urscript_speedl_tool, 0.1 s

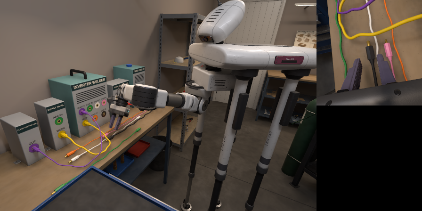R -234 489 828, -27 82 -50, -87 1 49, 30. Base. Camera 558, 1 39 92, 100 -3 0

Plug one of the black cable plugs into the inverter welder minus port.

speedl(in_tool([0.012, -0.012, 0.133, 0.00, 0.00, 0.00]), a=5)
rq_move(185)
set_base([0.000, 0.000, 0.00])
